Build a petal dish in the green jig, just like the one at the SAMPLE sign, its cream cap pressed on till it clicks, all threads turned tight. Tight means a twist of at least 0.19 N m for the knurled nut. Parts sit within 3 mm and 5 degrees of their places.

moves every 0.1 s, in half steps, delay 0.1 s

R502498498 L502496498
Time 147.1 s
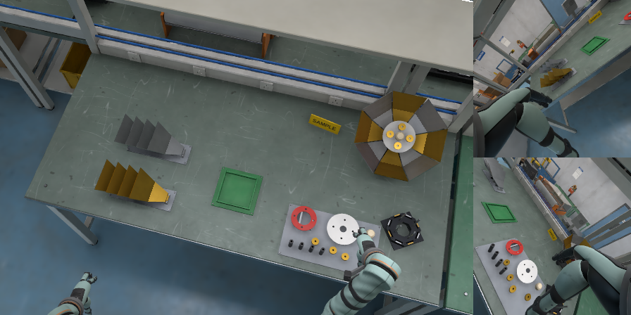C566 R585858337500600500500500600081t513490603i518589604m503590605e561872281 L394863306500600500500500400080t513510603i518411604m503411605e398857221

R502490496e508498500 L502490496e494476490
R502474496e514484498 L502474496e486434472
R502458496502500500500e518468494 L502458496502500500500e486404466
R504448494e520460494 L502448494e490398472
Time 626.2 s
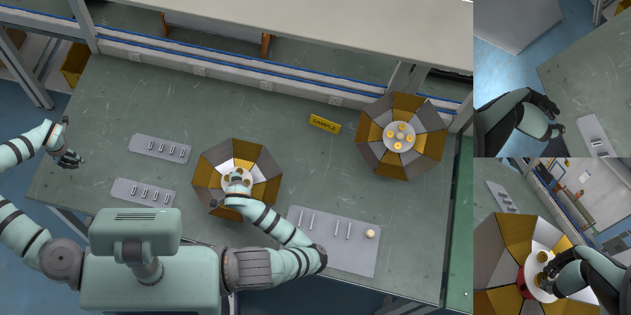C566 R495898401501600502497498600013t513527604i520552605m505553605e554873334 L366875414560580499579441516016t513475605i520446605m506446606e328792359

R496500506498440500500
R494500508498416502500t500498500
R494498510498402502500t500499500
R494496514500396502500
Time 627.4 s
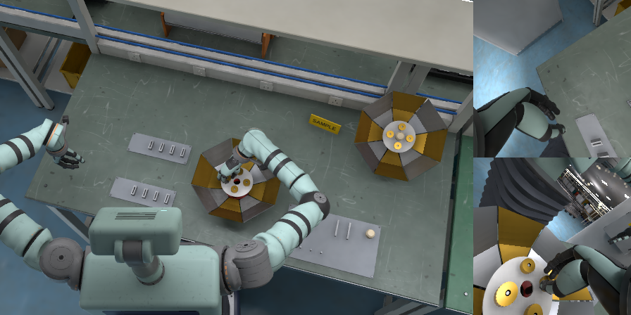C566 R490899410498600499416498446011t513528605i520551605m505551605e554848366 L367875414559580499579441516016t513475605i520446605m506446606e328792359

R494496508500430498500
R496496504500456498500
R498496500500478500500
hold
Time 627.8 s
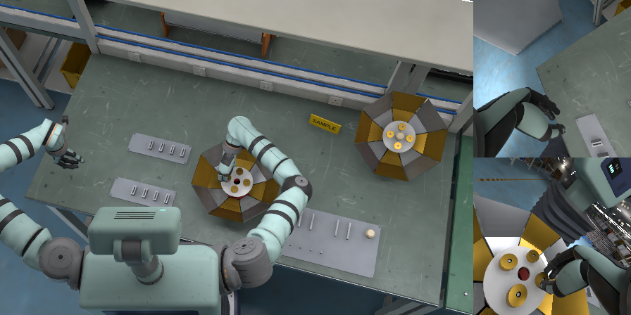C566 R488899412499600498449498414011t513528605i520551605m505551605e542845378 L366876414560580499579441516016t513475605i520446605m506446606e328792359

hold
hold
R502502498502498500500
R502504496
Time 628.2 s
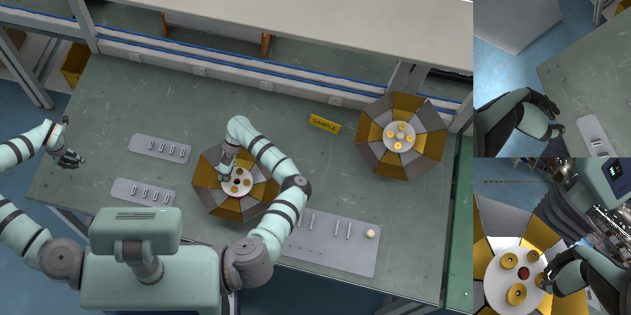C566 R489899412499600498450498413011t513528605i520551605m505551605e541845378 L367875414560580499579441516016t513475605i520446605m506446606e328792359

R502506496
R502508498
R502510498500504498500
R504514500500510498500
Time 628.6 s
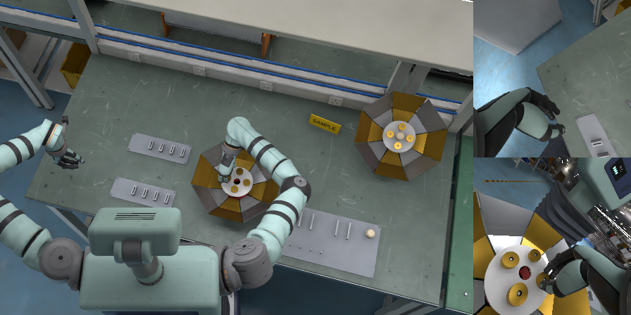C566 R489900412499600499450498413011t513527605i520551605m505550604e541845378 L366875414560580499579441516016t513475605i520446605m506446606e328792359

R504518500500516500500
R504520500500524500500m500501502
R504522500500536500500
R504522502500544500500m500501502
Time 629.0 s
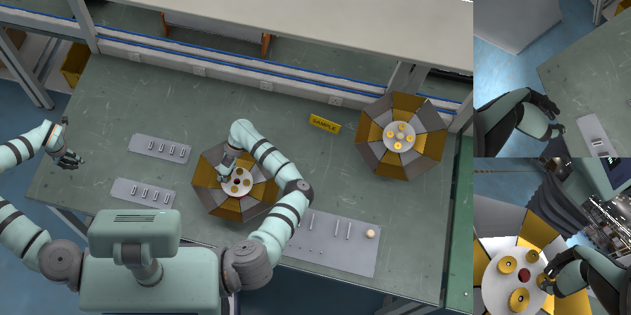C566 R489900412499600500438499422011t511527604i520551605m505551604e543846376 L366875414560580499579441515016t513475605i520446605m506446606e328792359

R504522502498548498500
R504522502498548498500t504500500m500501503
R506520504498548500500t506500500
R506520504498550500500
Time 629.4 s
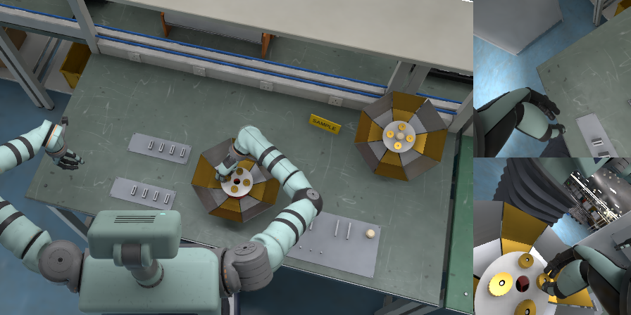C566 R488900412499600500414499448011t509528604i520551605m506551604e549848370 L366875413560580499579441515016t513475605i520446605m506446606e328792360

R506522506500550498500t506501500m499502502
R508522506500548498500t504506499i500498499m498499500
R508522506500548500500t504511497i499495498m498496499
R506520502498550500500t504511497i499494498m499493497
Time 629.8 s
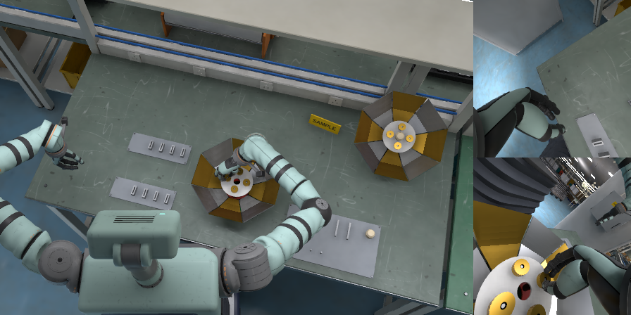C566 R489900412498600501402499482010t510530603i520551605m506554605e555850363 L366875413560580499579441515016t513475605i520446605m506446606e328792360

R506518500498550500500
R506518500500548500500t505511497
R506518500500548500500t506512496i498494498m499492497
R506518502500548500500t508513496
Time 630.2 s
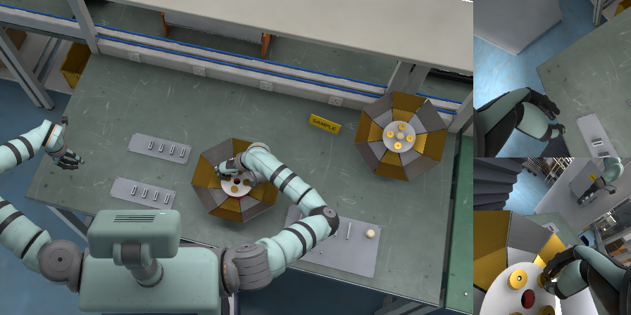C566 R489900412498600501402498519008t505531603i521549604m506554605e561850357 L366875413560580499579441515016t513475605i520446605m506446606e328792360

R508518502500550500500
R508518502498550498500t510515496i497494499m500491497e504520472
R508518502498548498500t511513496
R510516502500550500500t512511497i498496499m500492497
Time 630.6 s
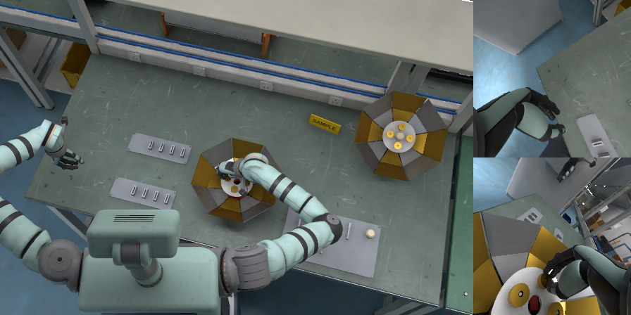C566 R488900412499600502415498552006t502532602i521548604m506553605e563852352 L366875414560580499579441516016t513475605i520446605m506446606e328792360

R510518500500550498500t512508498i499498499m499495498
R512518498500550498500t513505500i499500500m499496499
R512516498498550498500t513502501i499502501m499498500
R510516498498550498500
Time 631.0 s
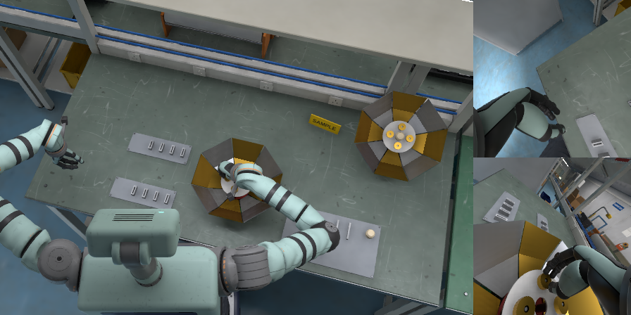C566 R488901412498600503439497579003t500534601i521548603m505552604e562857347 L366876414560580499579441516016t513475605i520446605m506446606e328792360

R510516496498550498500t513500502m500498500
R508516494498550496500
R508516494498550496500t512499502
R508518496500548498500
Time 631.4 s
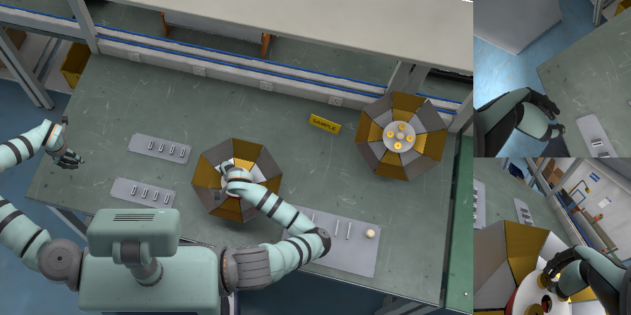C566 R488900412499600503472497596006t502533602i521549604m505553605e556865345 L366876414560580499579441516016t513475605i520446605m506446606e328792360

R508518498498542498500t510500501i498500501m500497499
R508518498498532498500
R508518496498518498500t510499501
Ri499501500
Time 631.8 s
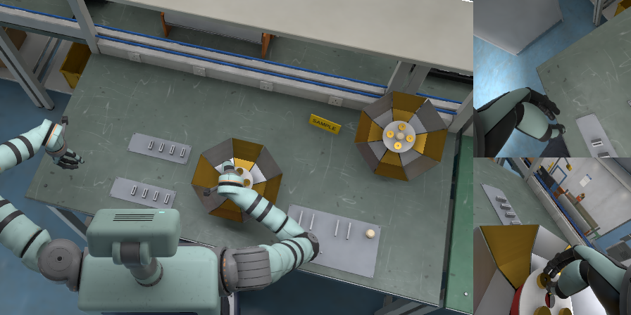C566 R488900412500600504497496600007t503532602i521549604m505553605e549873343 L366876414560580499579441516016t513475605i520446605m506446606e328792360

hold
Rt510501501i499500500m500497499
Rt510505500i498497500m500495498
R506514496t510510497i498495499m500493497
R506510496t510511497i498494499m499492497
R506500496t510510498i498495499m499493498
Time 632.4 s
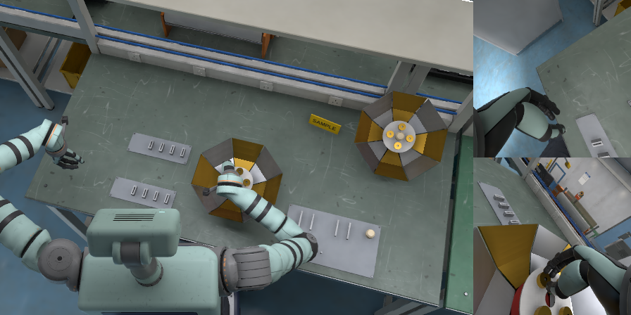C566 R489900412500600503499497600007t503532602i521550604m506553605e548873343 L366876414560580499579441516016t513475605i520446605m506446606e328792360

R506488496t510509498
R504472496t509504499i499499499m500497498
R502460496t506492501i500506500m500506500
R500472496t501480503i501514502m501513502
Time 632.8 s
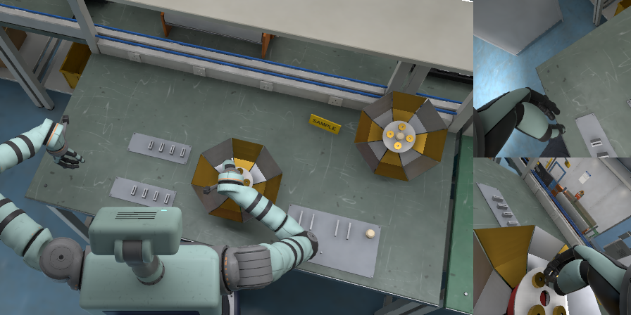C566 R489896412500600502499498600000t512537601i519547604m505548603e547873344 L367875414560580499579441516016t513475605i520446605m506446606e328792359

Rt500481503i500513502m500512502
hold
hold
Rm500501500
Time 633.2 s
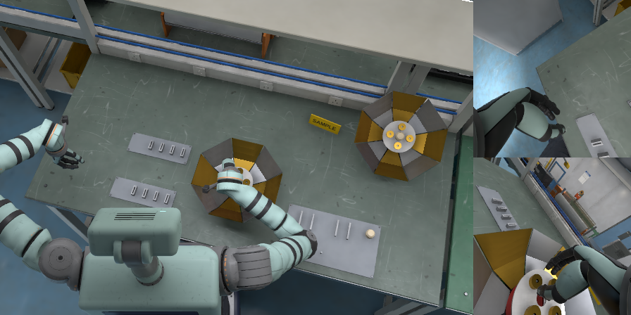C566 R489894412501600502499498600031t512518605i520561606m505561605e547873345 L366875414560580499579441516016t513475605i520446605m506446606e328792359

hold
Re486516492
Re458540475
Re437552463
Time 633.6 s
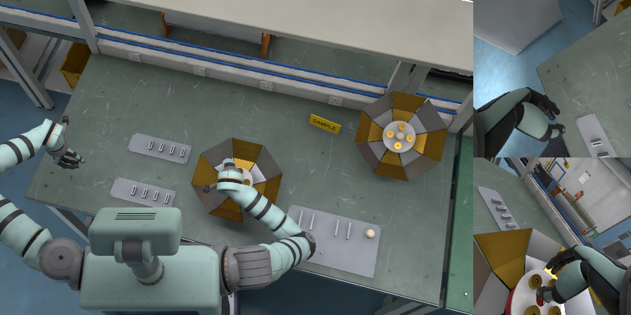C566 R489894412500600502499498600033t512517605i520562606m505562605e546874344 L367876414560580499579441516016t513475605i520446605m506446606e328792359

Re427548461
Re423542463
Re430532469
hold
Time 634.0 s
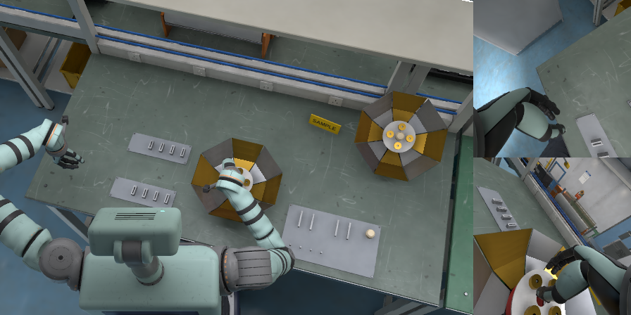C566 R489894412500600502499498600033t512517605i520562606m505562605e531885336 L366875414560580499579441516016t513475605i520446605m506446606e328792359

hold
hold
R520482492t500499500i500502500m500501500
R540466483500496500500t500497500i500503500m500503500
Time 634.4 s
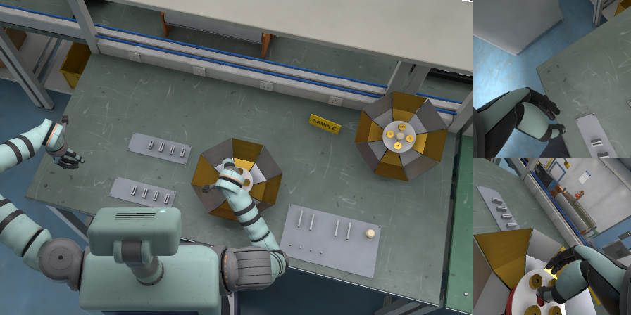C566 R490894411501600502499498600033t512517605i520562606m505562605e526887334 L366876414560580499579441516016t513475605i520446605m506446606e328792359

R566472475500490500500
R588484469500486500500
R598490465498482500500
R600494463498480500500e573474441
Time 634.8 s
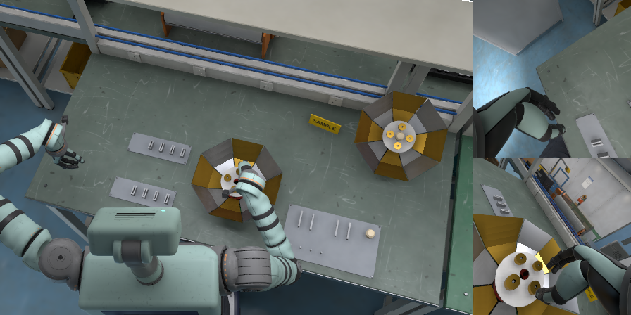C566 R505889406500600502490498600038t512514605i520564606m505565605e536885328 L366876414560580499579441516016t513475605i520446605m506446606e328792359

R600496465498480500500e565470437
R600496465500482500500e559466437
R600496465500482500500e549466439
R598500465498484500500e537468445
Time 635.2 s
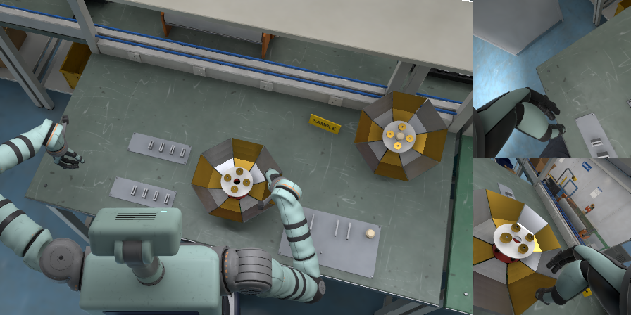C566 R528888398500600502475498597038t512514605i520565606m505565605e551878314 L367876414560580499579441516016t513475605i520446605m506446606e328792359

R594504467498486500500e527472452
R590510467500488498500e517478458
R586518467500492498500e507486462
R584522469498496498500e504490470
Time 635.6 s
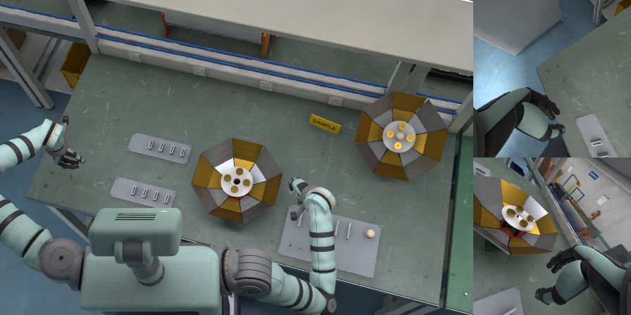C566 R549890391500600501465499594038t512514605i520565606m505565605e557872302 L367875414560580499579441516016t513475605i520446605m506446606e328792359

R582524471498496498500e502492478
R580526471e500494482
R580528469500498500500e502496486
R580526471500498500500e504496494
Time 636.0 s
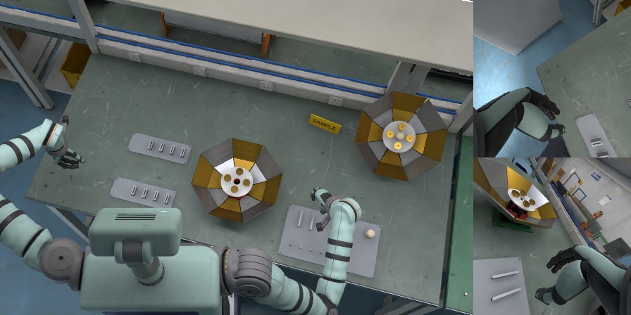C566 R567896384499600500463499593038t512514605i520565606m505565605e558870296 L367875414560580499579441516016t513475605i520446605m506446606e328792359

R580526471500498498500e506494500
R578526469500498498500e508492504
R578526469498498498500e510492510
R580526471498496498500
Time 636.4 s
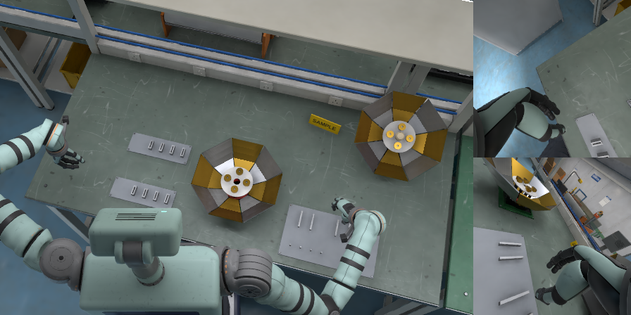C566 R585903378499600501461499592038t512514605i520565606m505565605e559869296 L367875414560580499579441516016t513475605i520446605m506446606e328792359

R580524473
R578524471500498498500
R574522473
R564520475498498496500
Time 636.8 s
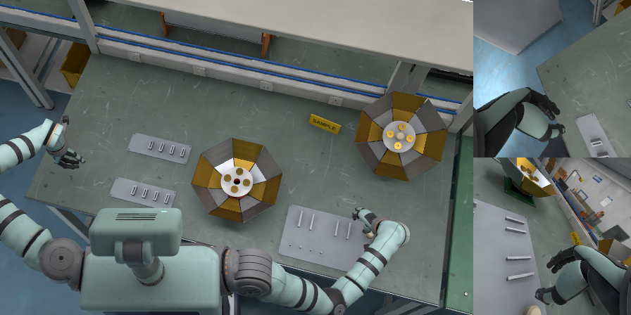C566 R603909371499600501458499591038t512514605i520565606m505565605e563866301 L367876414560580499579441516016t513475605i520446605m506446606e328792360

R546514481
R528506490500500498500
R512500494
hold
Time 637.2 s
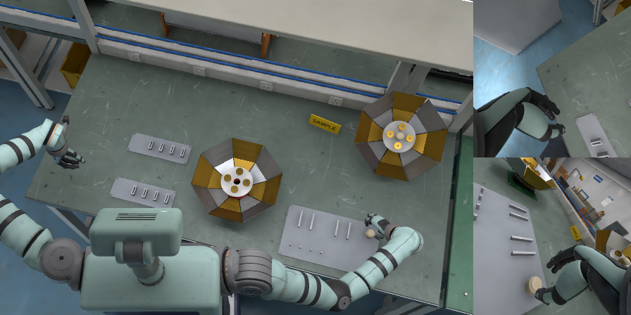C566 R612913368499600501458499591038t512514605i520565606m505565605e566863306 L367875414559580499579441516016t513475605i520446605m506446606e328792360

hold
hold
hold
hold
R500512500
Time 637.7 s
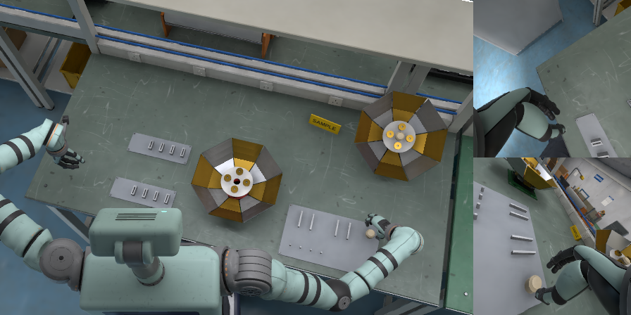C566 R612913368500600500458500591038t512514605i520565606m505565605e566863306 L367875414559580499579441516016t513475605i520446605m506446606e328792360

R498528500500498500500
R498534500
R498534498
R498524498
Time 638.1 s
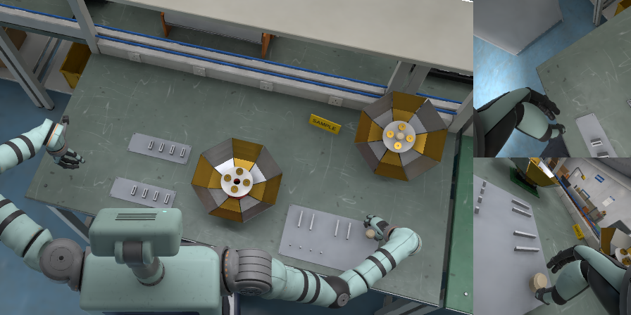C566 R612918368500600500457500590038t512514605i520565606m505565605e566864309 L367876414559580499579441516016t513475605i520446605m506446606e328792360

R498512498
R500504498
hold
hold
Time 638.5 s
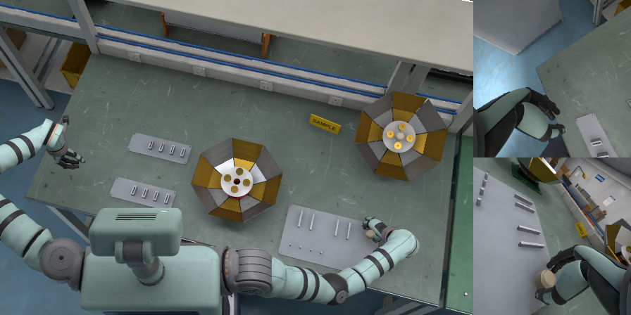C566 R612923368500600500457500590038t512514605i520565606m505565605e565865311 L367875414559580499579441516016t513475605i520446605m506446606e328792359

Rt500504500i500496500m500497500
Rt500506500i500494500m500495500
Rt500506500i500494500m500495500
Rt500505500i500493500m500495500
Rt500505500i500493500m500495500
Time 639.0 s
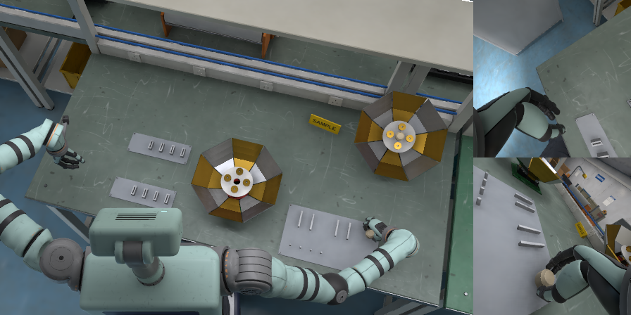C566 R612923368500600500457500590029t512518605i520560606m505561605e565865311 L367875414559580499579441516016t513475605i520446605m506446606e328792360

Rt501500500i500498500m500495500
Rm500495500
Rt501509498i499493498m500497499
Rt502522494i499488497m500493497
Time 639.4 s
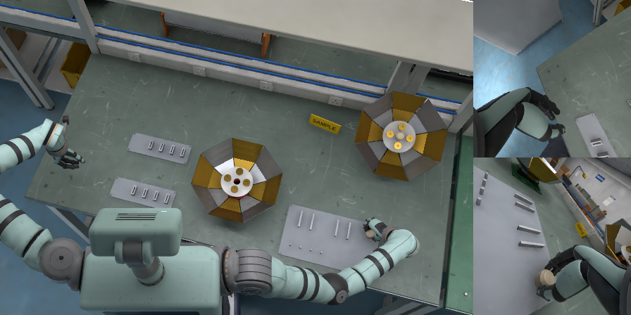C566 R612923368500600500457500590026t513518605i520557606m505556606e565865311 L367875414559580499579441516016t513475605i520446605m506446606e328792360

Rt502527492i498486496m500491496
Rt502526492m500491496
Rt503526491i498485495m499490495
Rm499489495
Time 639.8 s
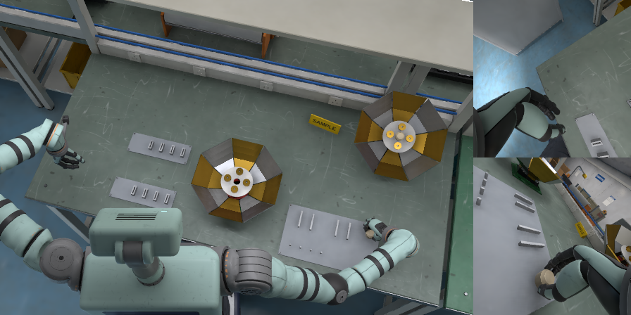C566 R612923368500600500457500590023t512521605i520556606m505556605e565865311 L367875414559580499579441516016t513475605i520446605m506446606e328792360

Rt503526491
Ri497484495
R498496498t504528490
R498486498t504528489m500488495
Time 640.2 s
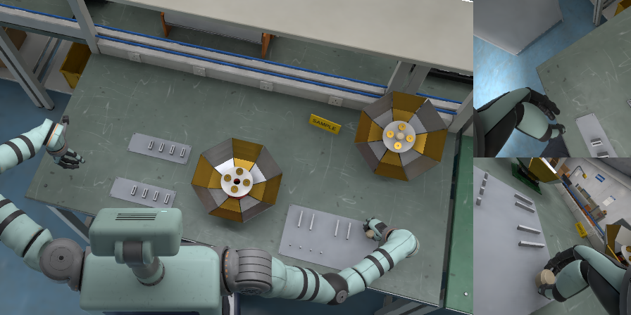C566 R612923368500600500457500590022t511521605i521555606m505556605e565865311 L367875414559580499579441516016t513475605i520446605m506446606e328792360

R494472500t505529489i497484494
R474460508i497483494
R450454515t505530488m500487495e486514466
R428452523500498500500t506533486i497481493m500486494e479518462
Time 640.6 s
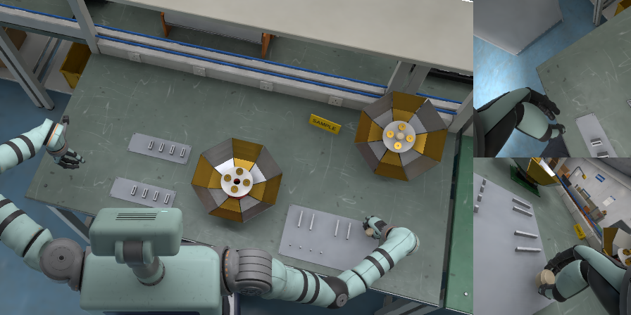C566 R610918369500600500457500590022t511521605i521555606m505556605e565865307 L367875414559580499579441516016t513475605i520446605m506446606e328792360

R412454529e482514464
R406454531500498502500e484510470
R406452531e488506480
R406454529502498502500e492504486
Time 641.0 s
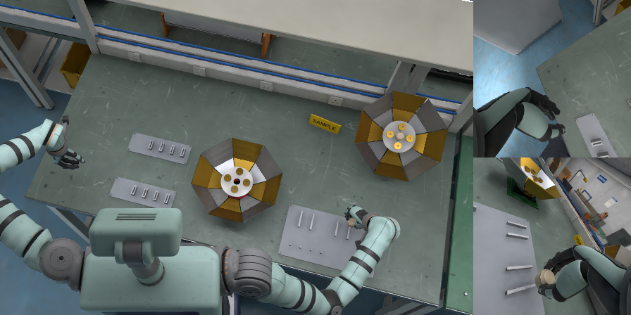C566 R592908376501600499456501590022t511521605i522555606m506556605e560868299 L367875414560580499579441516016t513475605i520446605m506446606e328792360

R408454531502496502500e496502494
R408454531e502500502
R406454531e504498508
R406454531500498504500e506498518
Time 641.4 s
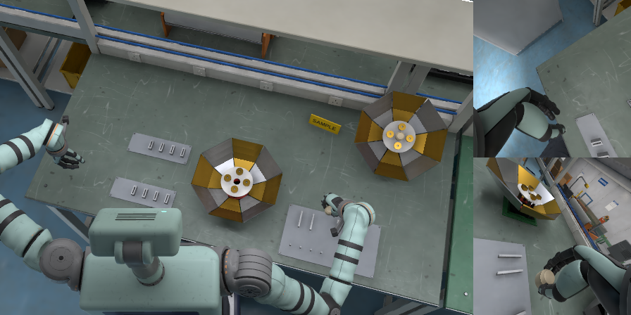C566 R572898383501600500455501589022t511521605i522555606m506556605e559868297 L367875414559580499579441516016t513475605i520446605m506446606e328792360

R408456531500496504500e508498526
R406464531e506502532
R404472533502498502500e501508540
R402482533t507533486e495514548
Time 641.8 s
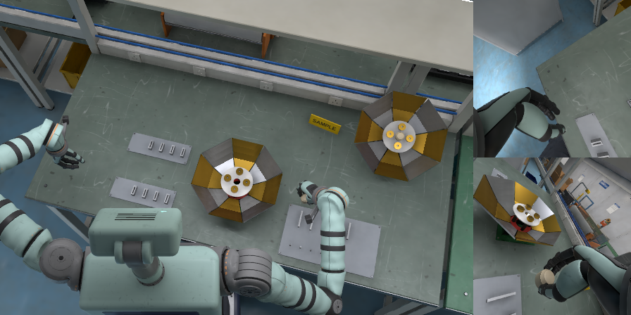C566 R551889390500600499453501588022t511521605i522555606m506556605e561868302 L367876414559580499579441516016t513475605i520446605m506446606e328792360

R400490533502498500500e489518554
R398494535500496502500e481520560
R398496535500496502500e475520566
R400496533e469522566
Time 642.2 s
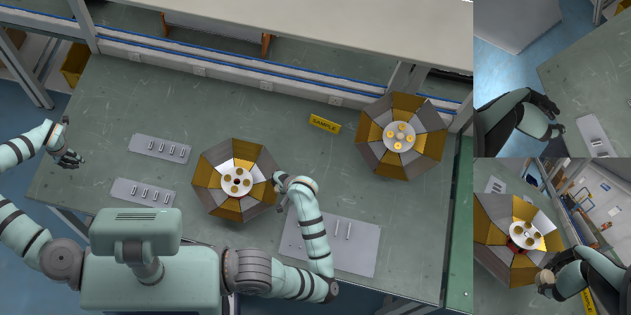C566 R529887398500600500452500588022t512521605i522555606m506556605e559872314 L367875414559580499579441516016t513475605i520446605m506446606e328792359

R400498533502498502500e461524569
R402498533e455522569
R410502529502498500500e453520561
R436518521e456518533
